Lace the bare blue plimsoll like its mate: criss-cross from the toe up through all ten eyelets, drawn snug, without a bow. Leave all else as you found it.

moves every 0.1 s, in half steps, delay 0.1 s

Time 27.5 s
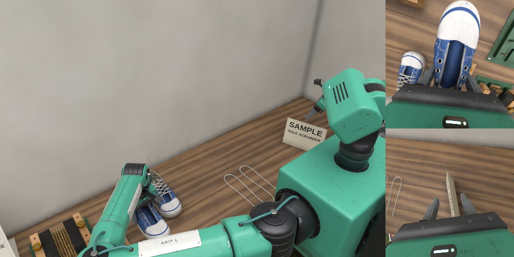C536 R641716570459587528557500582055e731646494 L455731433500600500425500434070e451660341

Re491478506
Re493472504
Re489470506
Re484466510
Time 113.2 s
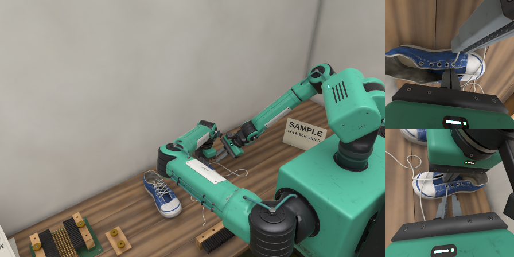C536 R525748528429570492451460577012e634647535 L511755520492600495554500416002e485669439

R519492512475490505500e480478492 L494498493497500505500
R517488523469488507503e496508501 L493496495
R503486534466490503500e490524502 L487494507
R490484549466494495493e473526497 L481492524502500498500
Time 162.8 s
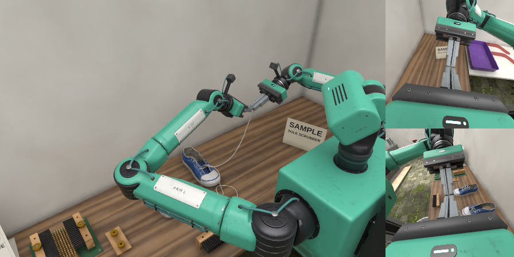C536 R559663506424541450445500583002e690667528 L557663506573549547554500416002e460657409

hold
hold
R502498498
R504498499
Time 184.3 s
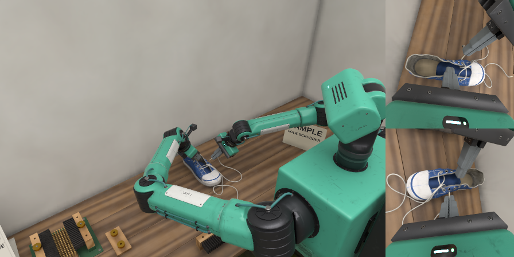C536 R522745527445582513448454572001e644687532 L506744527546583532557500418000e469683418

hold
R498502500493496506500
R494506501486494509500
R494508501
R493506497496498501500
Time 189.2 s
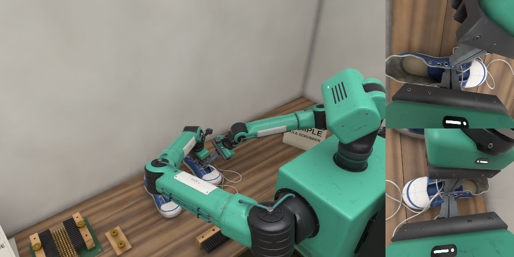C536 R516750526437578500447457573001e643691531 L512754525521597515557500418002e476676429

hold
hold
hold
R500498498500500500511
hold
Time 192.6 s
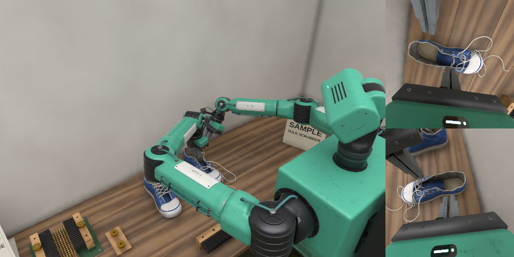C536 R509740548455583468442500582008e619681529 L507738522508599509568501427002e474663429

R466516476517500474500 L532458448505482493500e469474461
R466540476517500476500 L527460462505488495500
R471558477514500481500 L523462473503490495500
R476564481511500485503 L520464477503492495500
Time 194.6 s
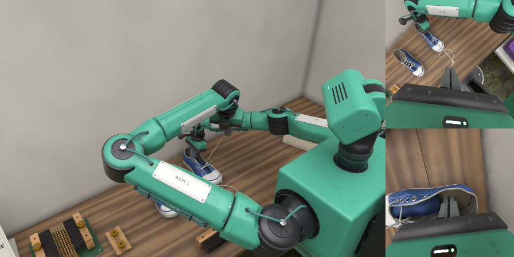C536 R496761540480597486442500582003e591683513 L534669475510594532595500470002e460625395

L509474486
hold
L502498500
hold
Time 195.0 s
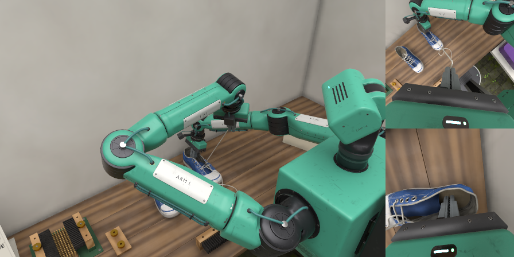C536 R496761540480597486442500582003e591683513 L536662471509594533596500473002e461620392

hold
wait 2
L502500502
hold
hold
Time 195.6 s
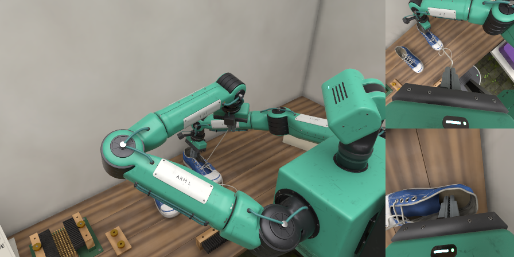C536 R496761540480597486442500582003e591683513 L536662471509594533596500473002e461620393

hold
R503482495 L504512520498498500500
R505454497 L505530542496496501500
R514422507497500507500 L509546563496494501500
R528404515492500512500 L512556577494494501500
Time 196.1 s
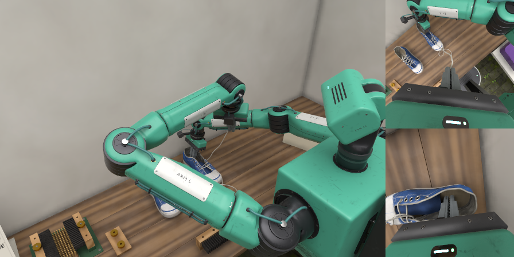C536 R496757540481597486442500582002e592681515 L536666476509594532597499475002e462621397

R543400520490500512500 L514562585494494501500
R554410524490500512505 L514564587494492501500
R569428527492500512500e585470546 L511562583494492501500
R584442530492500510504e592478540 L509562584495492503500e542526573
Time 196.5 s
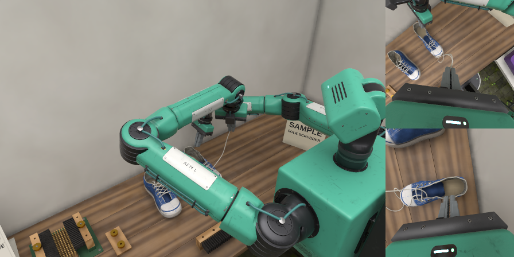C536 R504737544472594481442500582005e608673527 L538679494507596527598499480002e468627414

R590448532491500508500 L510562586495492503500
R590450532493500508500 L512562585494494501500
R590452532493500508500 L511564583494492501500
R588452531493500508505 L512564579494490501500
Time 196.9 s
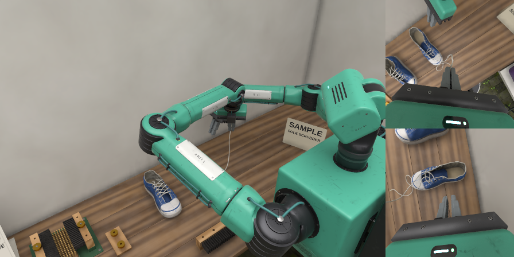C536 R523725551466591476443500582009e631668534 L541693513504598522599499485002e478633429

R588450531493500508500 L526568568494484501500
R588450531493498508500 L543570550494476501500
R589450533494498509500 L557564527494468501500
R588450531496500509505 L565560507496464499500
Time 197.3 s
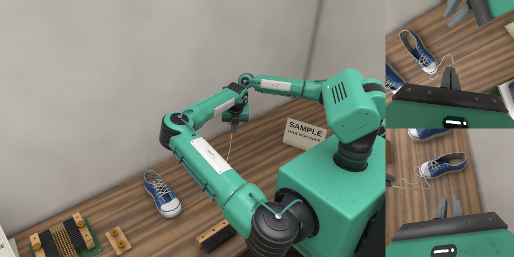C536 R543715559460587472443500582014e650666537 L547709528501599516600499497002e492642444

R588452529495500507500 L565558489496464499500
R581454528493500506500 L561558477496464499500
R566462523495500505500e543490493 L557558468494464499500
R546472515497500505500e526492497 L553558460493464497500
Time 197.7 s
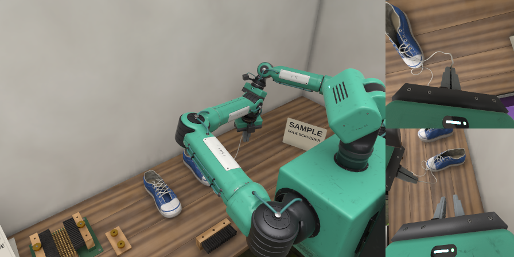C536 R562705566455583468443500582019e667664535 L561722527497599512597500525002e502648451

R524486505e512496498 L546558454495464497500
L538560447495462497500
L531558444495462497500
L529558441495464495500
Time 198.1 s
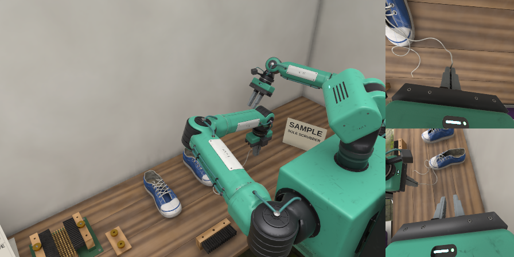C536 R569701568453582467443500582019e672663534 L571735518496600507586500551002e506653454

L527558441495466495500
L524556446495466495500
L524548456495464495500e507528503
L520540469495464497500
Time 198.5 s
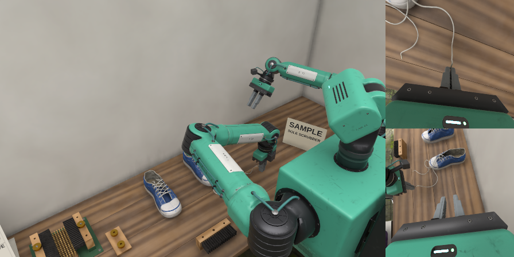C536 R568702568453582467443500582019e672663534 L577749506499600502570499572002e506660454

L519532482497464496500
L519526492499464494500
L518520498498464492500
L517518503497464495500
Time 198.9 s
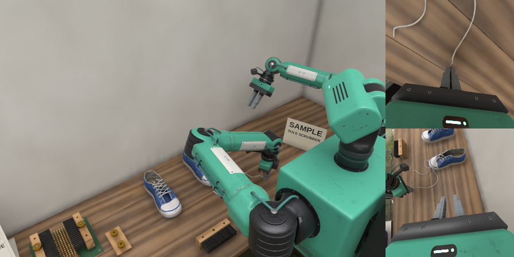C536 R568702568453582467443500582019e672663534 L582756501502600500547499588002e508665454

L519522504497466495500
L523524503499468494500
L524526499500480498500
L523524495
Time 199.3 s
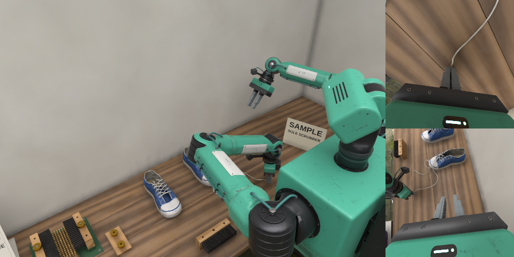C536 R568702568453582467443500582019e672663534 L586762502507600498522500597002e511671455

L515516495
L505504495502500500514
hold
hold
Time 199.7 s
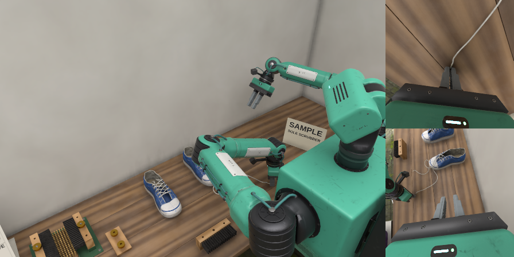C536 R568702568453582467443500582019e672663534 L590765502507600499519500598014e514673456

hold
hold
hold
hold
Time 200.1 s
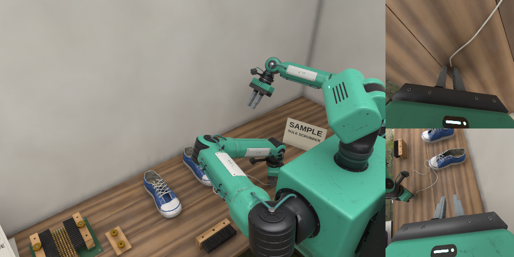C536 R568702568453582467443500582019e672663534 L590765502507600499519500598016e514673455

hold
L497498496
hold
hold
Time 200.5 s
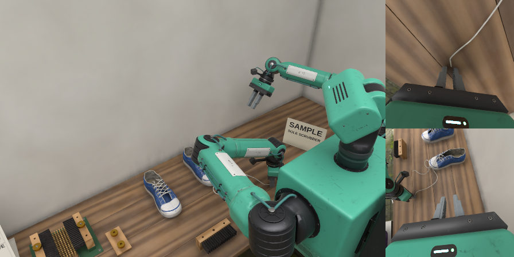C536 R568702568453582467443500582019e672663534 L590765502507600499520500598016e513673455

hold
R497504476501508494505 L499472496500500500503
R491512455500516490510 L495448495500502500507
R487516437501524485500 L475432489504510501500
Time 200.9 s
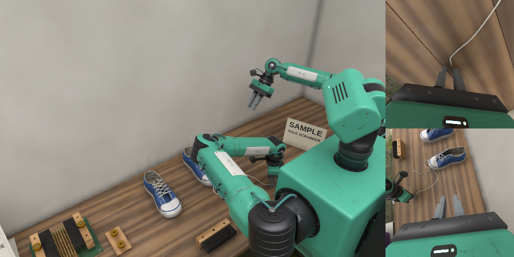C536 R568703566454583469446502584028e672663534 L589762502507600499520500598023e513672455

R485520428500528482506 L456430483507520505500
R484522424500530482500 L438444476509528506500
R486524423500530482505 L429462474512532508500
R486524423500530482500 L425472473512532508500
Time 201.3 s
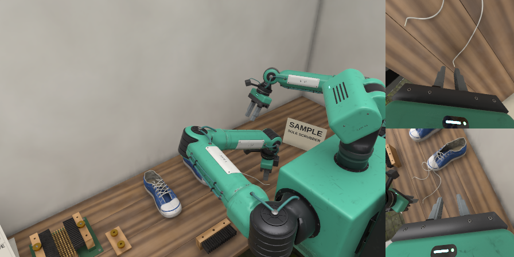C536 R565708550460589479466507594040e675661534 L578749498504600504536495593023e503661452

R486522423500528482506 L427474474512532508500
R486524421500530482500 L425472475512534508500e444456458
R486524423498530482506e465488509 L425472473512534510503e444460455
R488524423498530480500 L427472472512534510500e442464449
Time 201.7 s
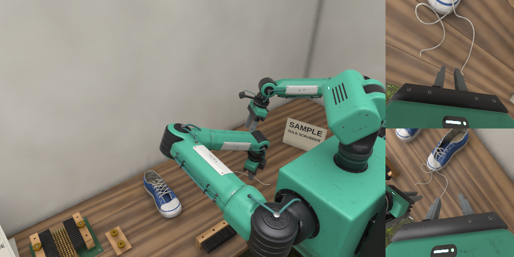C536 R562714534469594487489510599052e673660534 L562743493500599514559489580023e490652443

R486520423500530482505 L427474472512532508500e443466444
R488524421500530480500 L425474473512532508500e445470440
R486522421500530482505 L427472474512532508500e446470436
R487526419500530482500 L427474474512534508500e446472429
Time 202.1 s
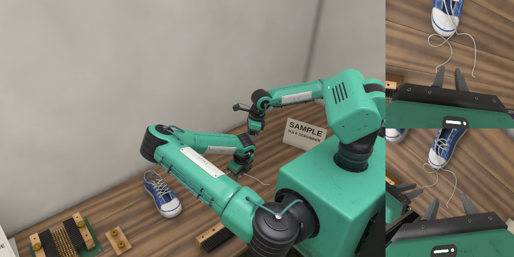C536 R559719517481598492513510599062e663657536 L546737488499597523578486562026e477644431

R487528419500530482505 L427472474514534509500e447476423
R487536419500530482500 L429472472514532509500e451476420
R487548417498528482500 L429472472512532508503e456478417
R488562421499524484500 L429472474512534508500e459480412
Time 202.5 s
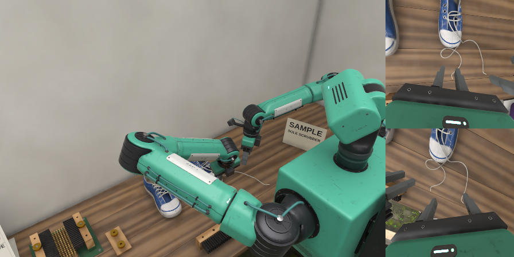C536 R556727500494600496536506593067e647658537 L530732482500594533591486538027e466638415

R487572427500518488500 L429472474512534508500e463484410
R490578433500514492500 L429472474512532510500e466484407
R491582438500514492500 L431472473512532510500e470492404
R492582440498512492500 L431472473512534508500e471514398
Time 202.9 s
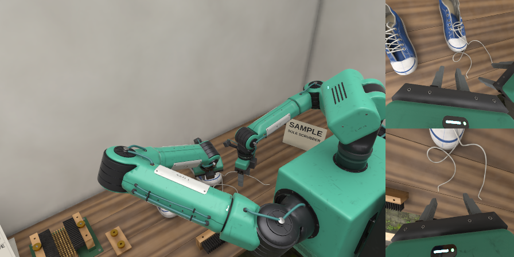C536 R553743484502600496549503587067e631666535 L514726477504591542599490513029e457634394

R490578443499510494500 L431472473512534508500e474520395
R493564455501510496500 L431472473512532508500e481522400
R497542468502508498500 L434472475512532508500e486532403
R501520484 L443476479512528508500e494524424
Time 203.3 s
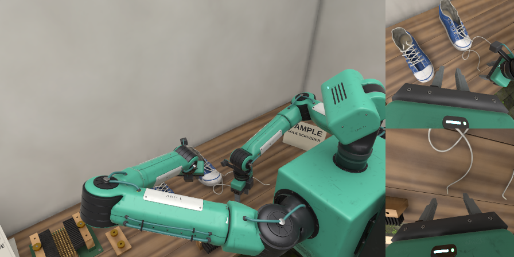C536 R551759474507600495556500583067e619677530 L498720472511587548599495487029e451637371

R501506494 L457482482509522506500e499514445
L480488490505514505500
L495494497
hold
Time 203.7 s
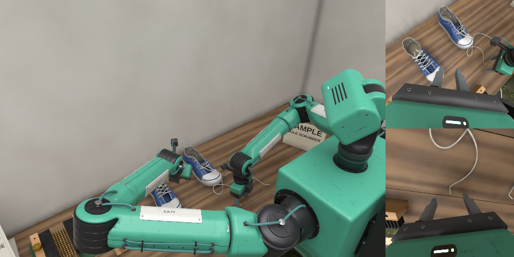C536 R551760472507600495556500583067e618679529 L490717469514584552596500473029e451641357

L502498502
hold
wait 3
R504498501 L504498501
L506498501
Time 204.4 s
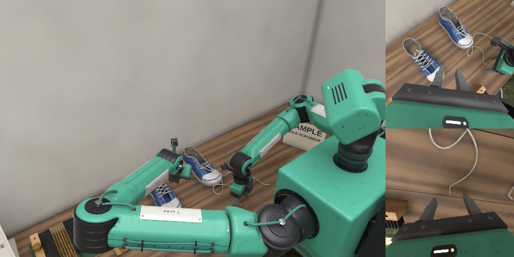C536 R551760472507600495556500583067e618679529 L490717469514584552596500473029e451641357

R504500501 L506498501
hold
hold
hold
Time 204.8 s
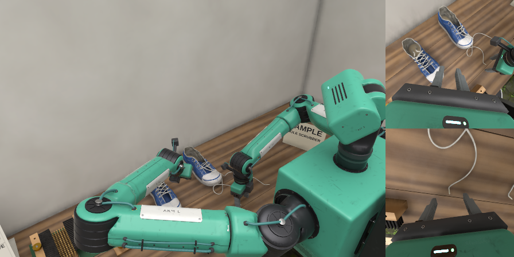C536 R551761473507600495556500583067e618679529 L490717469514584552596500473029e451641358

R500504500500500500475
R500510502500500500460
R502514502500500500460
R502514502500500500476
R502516502
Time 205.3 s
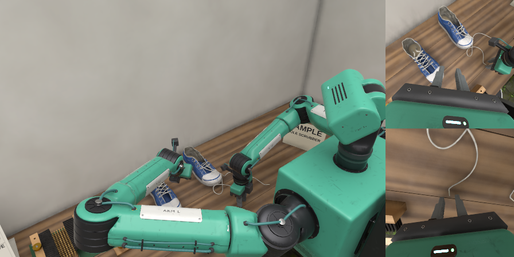C536 R551763473507600495556500583018e618680529 L490717469514584552596500473029e451641358

R502518502
R502512500
hold
hold
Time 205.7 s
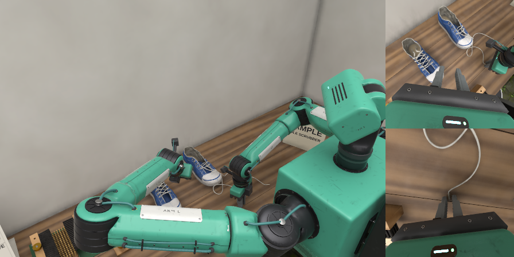C536 R551766473507600495556500583013e618682529 L490717469514584552596500473029e451641358

R502502500500500500487
hold
hold
hold
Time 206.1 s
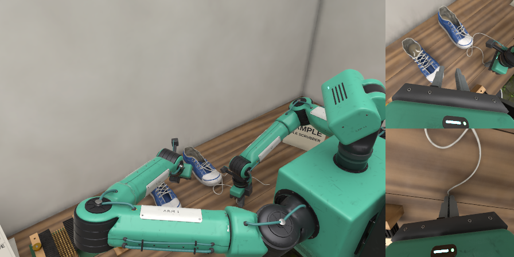C536 R551766473507600495556500583001e618682529 L490717469514584552596500473029e451641358

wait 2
R502478502
R502450502502498500500
R494420499507488503500
R485400497513478503500
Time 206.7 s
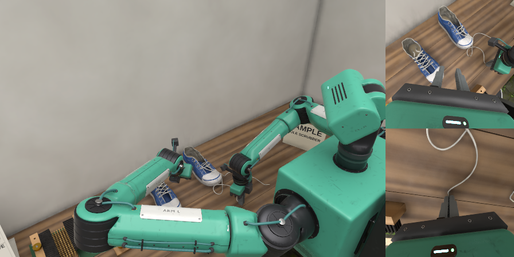C536 R551761473507600496556499583001e618679529 L490717469514585552596500473029e451641358

R481394496517474503500e465424497
R479392496517472505500e466416495
R477392499519470504500e468422492
R477392499519470504500e473422489 L504494499
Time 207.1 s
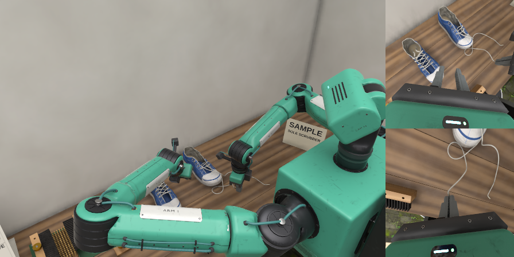C536 R546739473503600508539491591001e612663529 L490717469514584552596500473029e451641358

R477394499519470504500 L503474495504506497500
R477398497519470504500 L504452489507514494500
R473400496520470506500 L503426483512522491500
R469402496520470506500 L504406481516526490500
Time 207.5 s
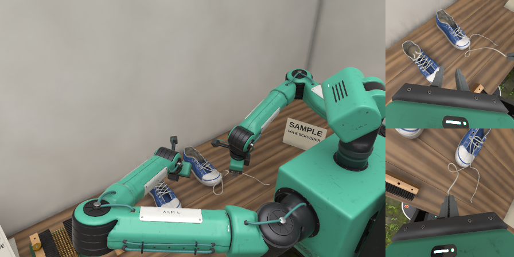C536 R541716473497597523518478596001e606646526 L490712468519583553595499469029e451640354

R469406496519470504500 L504402481516528488500
R465410497519470504500 L507402482516530488503
R462418496518470507500 L514406487518530488500
R460424494518472507500 L518414490518528488504
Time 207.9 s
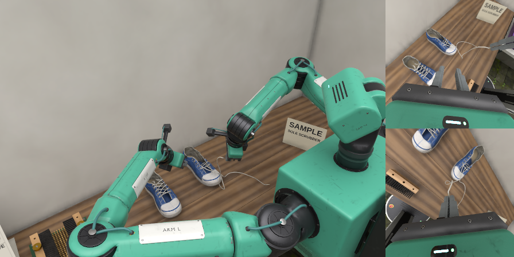C536 R533695472486593535497464593001e602632521 L490691464537574556586496450032e452643342

R456426495520470506500 L523422493516530488500
R454428495520470506500 L528428496516530488505
R454432493520470506500 L535434501516528488500e497498517
R454434493520470506500e492464473 L538440504516528488503e496496521
